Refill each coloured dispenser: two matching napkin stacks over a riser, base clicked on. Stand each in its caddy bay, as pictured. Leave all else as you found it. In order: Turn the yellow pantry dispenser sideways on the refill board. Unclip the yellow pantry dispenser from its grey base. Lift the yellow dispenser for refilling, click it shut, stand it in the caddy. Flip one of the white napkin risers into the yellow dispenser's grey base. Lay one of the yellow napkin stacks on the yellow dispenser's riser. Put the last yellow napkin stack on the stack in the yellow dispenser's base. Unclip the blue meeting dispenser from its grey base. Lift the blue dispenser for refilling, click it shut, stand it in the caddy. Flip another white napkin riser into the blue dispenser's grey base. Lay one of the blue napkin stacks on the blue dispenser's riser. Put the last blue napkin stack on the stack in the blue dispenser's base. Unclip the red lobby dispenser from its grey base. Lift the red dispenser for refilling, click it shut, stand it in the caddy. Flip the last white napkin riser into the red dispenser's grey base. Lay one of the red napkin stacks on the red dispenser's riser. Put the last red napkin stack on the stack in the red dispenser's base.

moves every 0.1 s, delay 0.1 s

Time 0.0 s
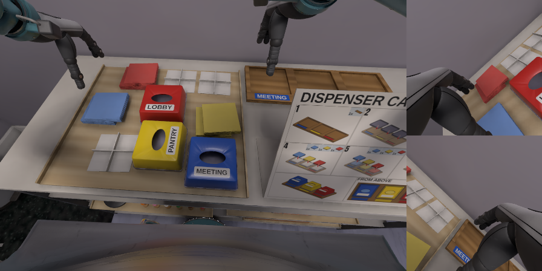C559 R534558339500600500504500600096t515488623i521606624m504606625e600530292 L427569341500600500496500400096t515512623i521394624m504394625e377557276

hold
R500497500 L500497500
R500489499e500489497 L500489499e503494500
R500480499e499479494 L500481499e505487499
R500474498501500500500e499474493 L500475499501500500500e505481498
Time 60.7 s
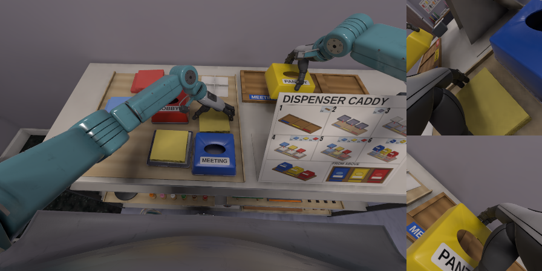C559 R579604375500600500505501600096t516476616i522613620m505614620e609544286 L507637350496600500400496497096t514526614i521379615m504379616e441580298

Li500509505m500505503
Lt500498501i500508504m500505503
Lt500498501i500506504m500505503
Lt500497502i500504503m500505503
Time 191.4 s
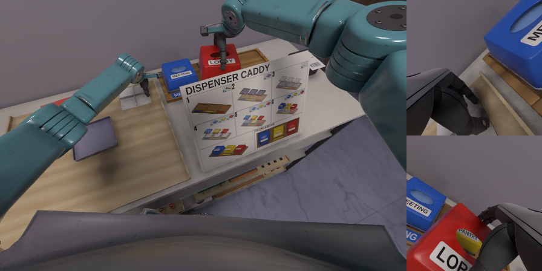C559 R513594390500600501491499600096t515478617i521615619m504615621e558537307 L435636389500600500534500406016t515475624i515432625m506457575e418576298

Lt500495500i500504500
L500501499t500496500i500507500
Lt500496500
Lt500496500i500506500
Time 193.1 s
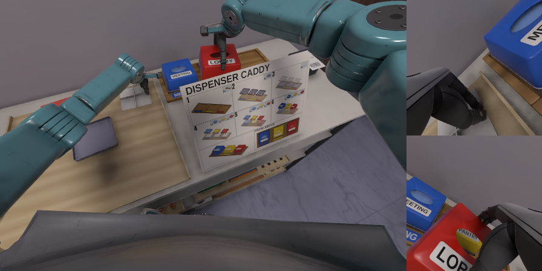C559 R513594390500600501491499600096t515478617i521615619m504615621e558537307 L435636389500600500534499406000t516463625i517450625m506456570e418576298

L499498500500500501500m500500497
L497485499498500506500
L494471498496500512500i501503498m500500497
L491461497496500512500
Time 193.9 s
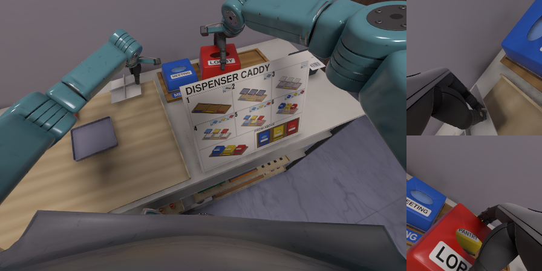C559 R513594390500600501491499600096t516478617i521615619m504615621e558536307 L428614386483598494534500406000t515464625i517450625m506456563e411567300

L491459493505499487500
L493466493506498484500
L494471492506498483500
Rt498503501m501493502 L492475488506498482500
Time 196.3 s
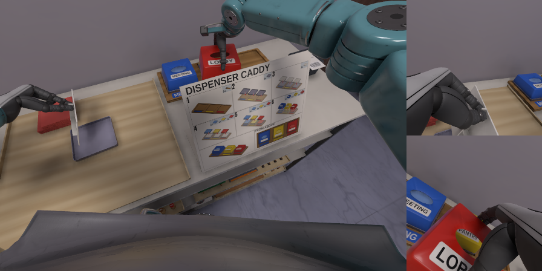C559 R513594390500600501491499600096t515478617i521615619m504615621e558537307 L399594332563571531543500410000t516464625i517450625m506455563e362525235

L492513497503499493500
Rt499504501i500495502m500494502 L492516497504500492500
L493517497504500492500
L494518497503500493500
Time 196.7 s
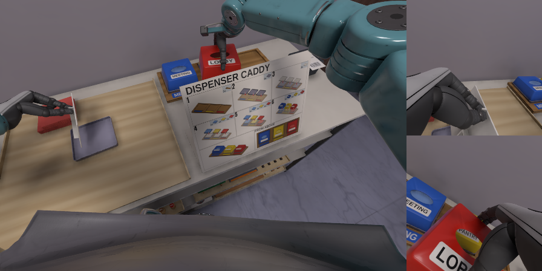C559 R513594390500600501491499600096t515478617i521615619m504615621e559537307 L396599331570563534544500410000t516464625i517450625m506455563e362534232

L494520498503500494500
L494519497502499495500
L494516497502499496500
L490511495
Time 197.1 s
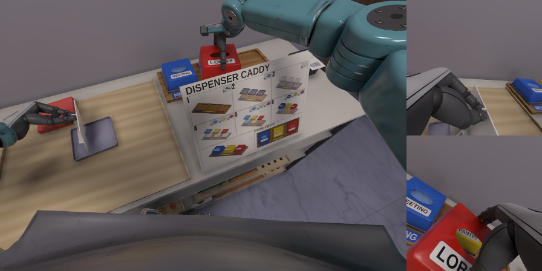C559 R513594390500600501491499600096t515478617i521616619m504616621e558537307 L394606330575555537545500410000t516464625i517450625m506455563e362539233

L485505493500500498500
L480503490501500498500
L477503488501500498500
L475505487501500497500
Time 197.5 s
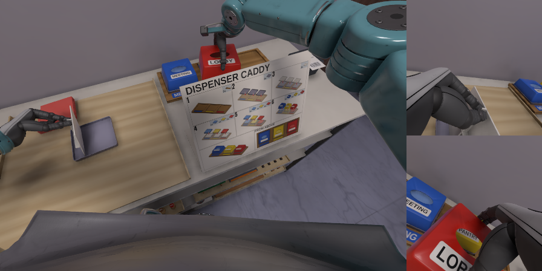C559 R513594390500600501491499600096t515478617i521616619m504616621e558537307 L387609327576552538544500410000t516464625i517450625m506455563e362539233

L474508487501500497500
L473513487501500497500
L475516488501500497500
L478518489501500497500
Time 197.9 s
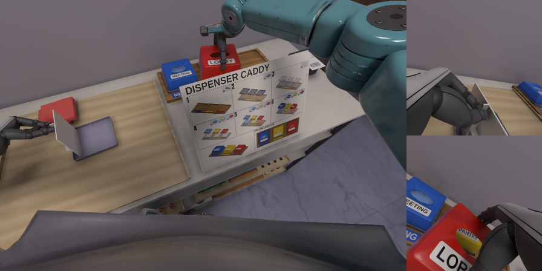C559 R513594390500600501491499600096t515478617i521616619m504616621e558537307 L376611322579548539544500410000t518463625i517450625m506455563e362539235

L481521490502500496500
L491520495
L506515503501500498500
L518510508
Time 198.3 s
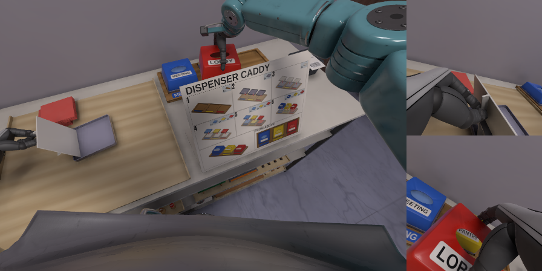C559 R513594390500600501491499600096t515478617i521616619m504616621e559537307 L370618319581543540544500410000t518463625i517450625m506455563e362543244

L523507510
L524505511
L524504512t498490497i500502499
L518504509
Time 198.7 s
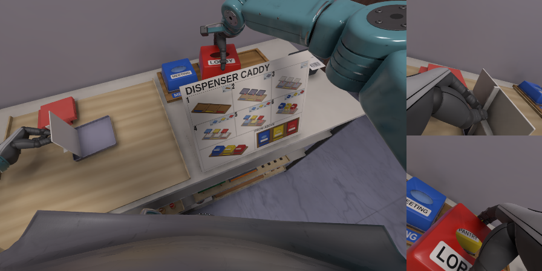C559 R513594390500600501491499600096t515478617i521616619m504616621e558537307 L379620323581542540544500410000t518463625i517450625m506455563e362543246

hold
L502503500
hold
hold
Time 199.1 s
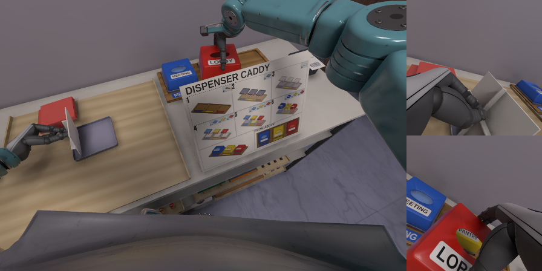C559 R513594390500600501491499600096t515478617i521616619m504616621e558537307 L382620325582542540544500410000t518463625i517450625m506455563e362543247

L494502497
L489501494500500499500
L485502492500500498500t497490497i500503499
L485504492501500497500
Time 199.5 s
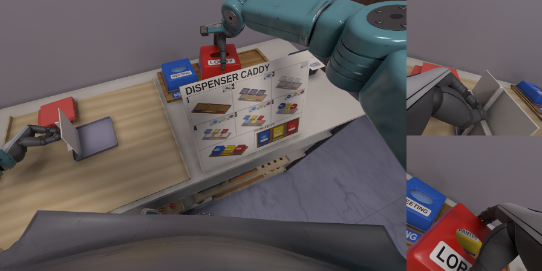C559 R513594390500600501491499600096t515478617i521616619m504616621e558537307 L378620323582540540544500410000t517463625i517450625m506455563e362543247

L485505492501500497500
L486505492501500498500e502507503
L486507493501500498500e502510504
L486508493501500497500e503512506
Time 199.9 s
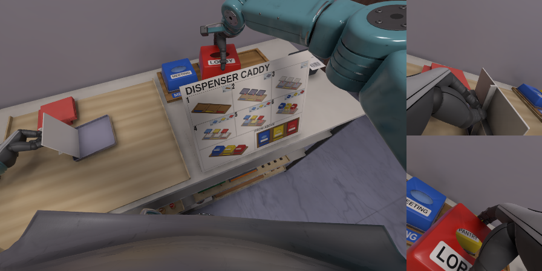C559 R513594390500600501491499600096t515478617i521616619m504616621e558536307 L372621320584536541544500410000t518462625i517449625m506455563e363546248

L492506496
L498504499
hold
hold
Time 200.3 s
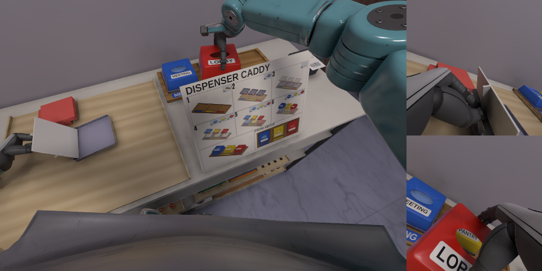C559 R513594390500600501491499600096t515478617i521616619m504616621e558537307 L370622319585534541544500410000t518462624i517449625m506455563e364548250

hold
L504498502
L509494504499499500500
L519494509499498500500t497491497i501505498
L527497513499497500500
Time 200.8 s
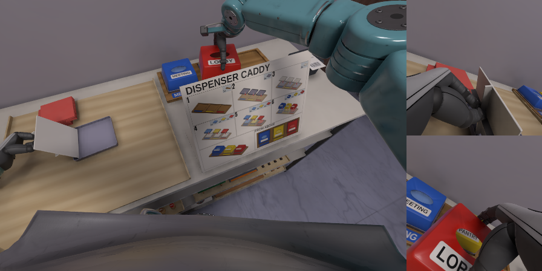C559 R513594390500600501491499600096t515478617i521616619m504616621e558536307 L372620320584534542545499411000t516462624i517449625m506455563e363546247

L532499515499497499500
L532501515498497499500
L531501516498497499500
L529501515
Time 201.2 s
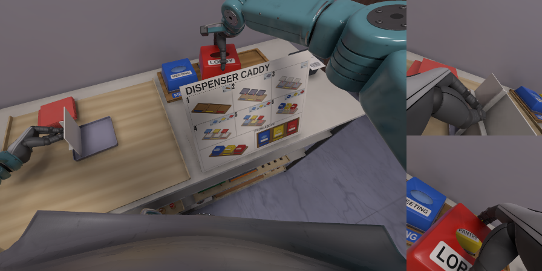C559 R513594390500600501491499600096t515478617i521616619m504616621e558537307 L385620326582534545549497413000t515462624i517449625m506455563e363545247

L526501513500499500500
L521501510
L513500506
hold
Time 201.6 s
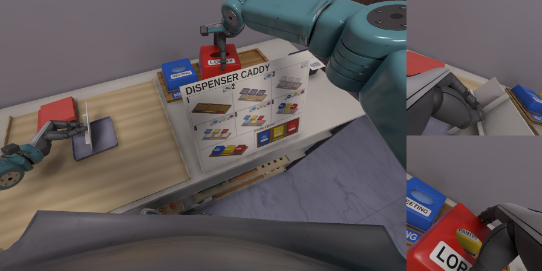C559 R513594390500600501491499600096t515478617i521616619m504616621e558536307 L395620331582534546550496414000t514462624i517449625m506455563e363546249

hold
hold
L496500498
L492499495
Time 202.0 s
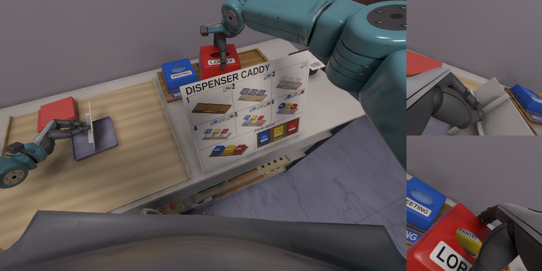C559 R513594390500600501491499600096t515478617i521616619m504616621e558536307 L396620331582534546550496414000t514462624i517449625m506455563e363546250

L488499493t501491497
L486500492
L485501492
L484502491
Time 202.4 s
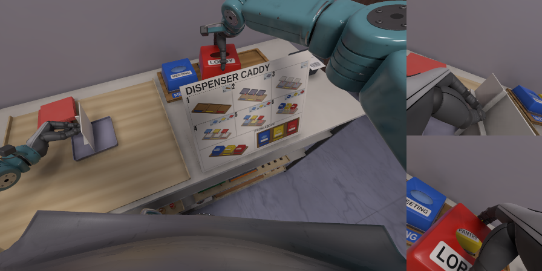C559 R513594390500600501491499600096t515478617i521616619m504616621e558537307 L391620329582534546550496414000t515462624i517449625m506455563e363545248

L484503491
L484504491
L484506492
L485507493
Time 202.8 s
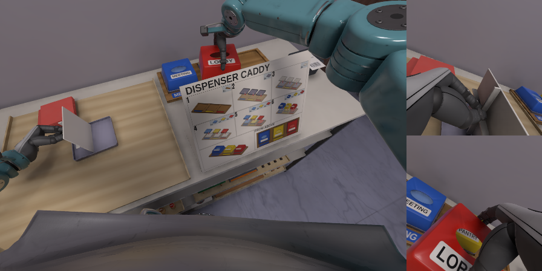C559 R513594390500600501491499600096t515478617i521616619m504616621e558537307 L384620325582534546550496414000t517463625i517450625m506455563e363545247

L491505495
hold
hold
hold
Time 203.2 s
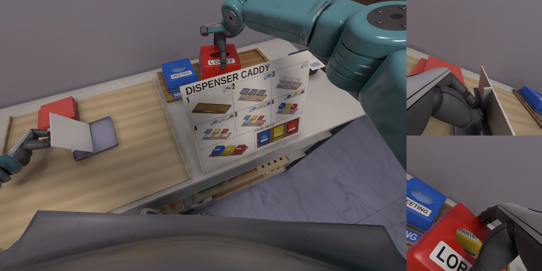C559 R513594390500600501491499600096t515478617i521616619m504616621e558537307 L381622323582534546550496414000t517463625i517450625m506455563e363546247

L500500500t499495499i500502500
L499499499t501500500i500499500
Lt500501500
Lt501502500i500499500
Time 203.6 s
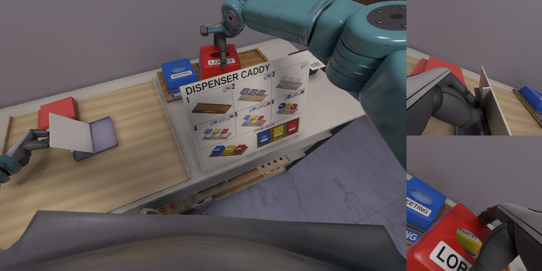C559 R513594390500600501491499600096t515478617i521616619m504616621e558536307 L380622323582534546550496414000t517464625i517448626m506455563e363545246

Lt501502500
Lt501503500i500498501
Lt499508500i498489501m500501504
Li499491500m500501506
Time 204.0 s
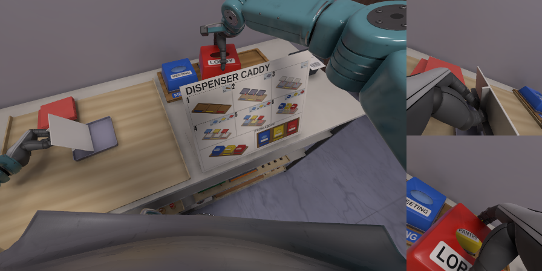C559 R513594390500600501491499600096t515478617i521616619m504616621e558536307 L380622323582534546550496414003t517468625i516443627m506456564e363545247

Lm500500506
Lt499501500i500498498m500500503
Lt499499500m500500502
Lt499498500m500500502
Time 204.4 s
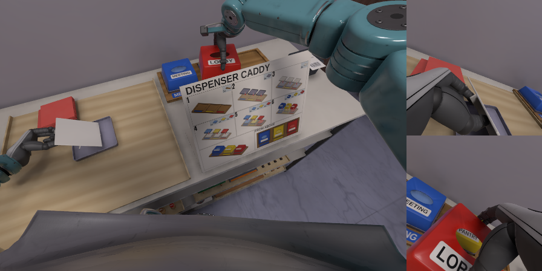C559 R513594390500600501491499600096t515478617i521616619m504616621e558536307 L380621323582534546550496414010t516472625i516438626m506456570e363545247

Lt500497500m500500502
L498496500500500501500t500497500m500500502
L495489499499502503500m500500502
L492484498499503505500m500500502
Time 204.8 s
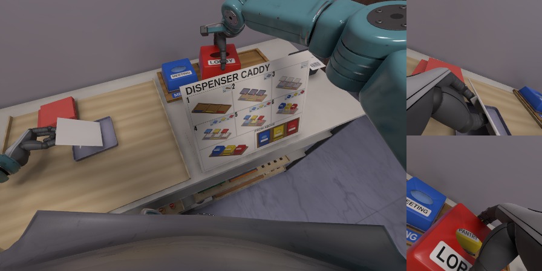C559 R513594390500600501491499600096t515478617i521616619m504616621e558536307 L380620323582536545549497413007t515469625i516438626m506456572e362544245

L491483497499503506500m500500502
L492484497499504506500
L492483498499504506500
L493487498499503504500
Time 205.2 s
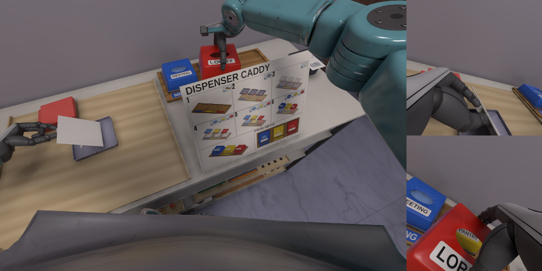C559 R513594390500600501491499600096t515478617i521616619m504616621e558536307 L377614322581543541545499411006t515469625i516438626m506456574e362540240

L496494499
L499499500
L500500500
hold
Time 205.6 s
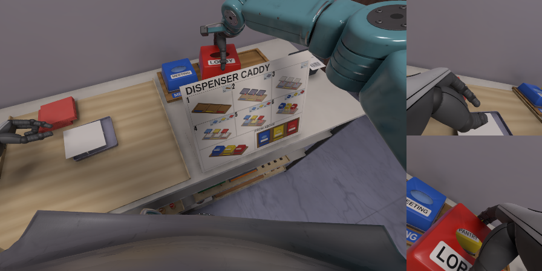C559 R513594390500600501491499600096t515478617i521616619m504616621e558537307 L375611321580545539544500410006t515469625i516438626m506456574e362537238

hold
hold
hold
hold
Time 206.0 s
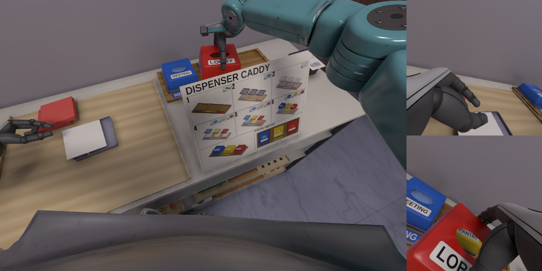C559 R513594390500600501491499600096t515478617i521616619m504616621e558536307 L375611321580545539544500410006t515469625i516438626m506456574e362537238

hold
hold
hold
hold
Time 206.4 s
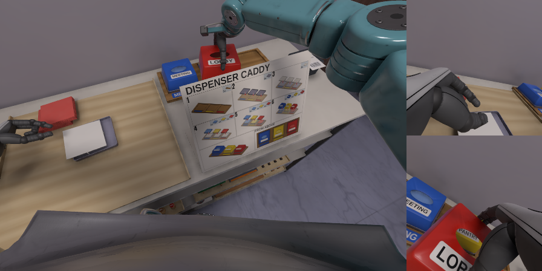C559 R513594390500600501491499600096t515478617i521616619m504616621e558536307 L375611321580545539544500410006t515469625i516438626m506456574e362537238

hold
L499502499
L494514495499499502500
L489527491498497503500
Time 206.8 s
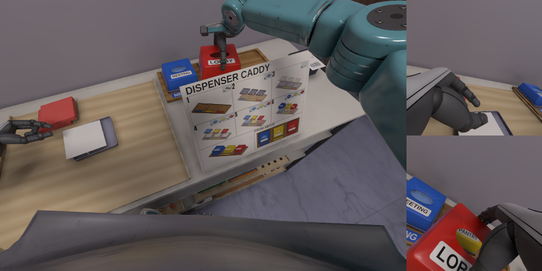C559 R513594390500600501491499600096t515478617i521616619m504616621e558537307 L374614320580546539544500410006t515469625i516438626m506456574e361538239

L488532490498497504500
L490532492498498504500
L496530496499499504500
L501527499499499503500
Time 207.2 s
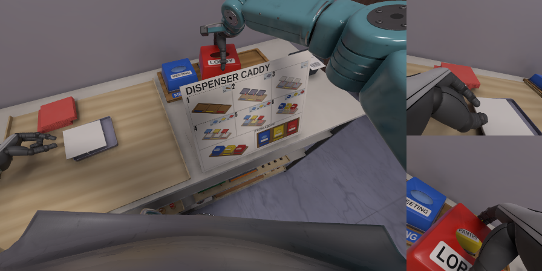C559 R513594390500600501491499600096t515478617i521616619m504616621e558536307 L370627317576551540547500412006t515469625i516438626m506456574e362544245

L505517502
L507507504499500501500
L509501506
L509500506
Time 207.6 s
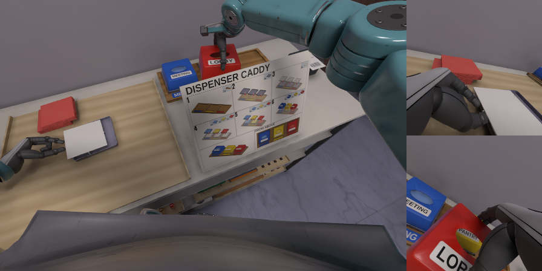C559 R513594390500600501491499600096t515478617i521616619m504616621e558536307 L373632319575553540547500412006t515469625i516438626m506456574e363547248

L509501506
L508501506
L506503504
L504505502
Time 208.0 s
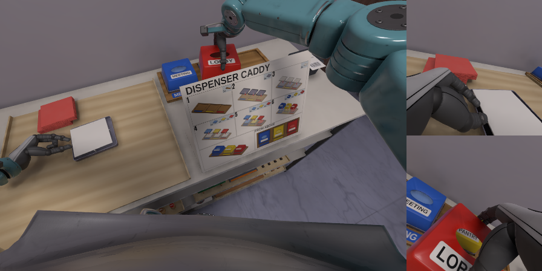C559 R513594390500600501491499600096t515478617i521616619m504616621e558536307 L376632321575553540547500412006t515469625i516438626m506456574e363548248

L503504502
L503501502
L497497499
L491494495500500501500
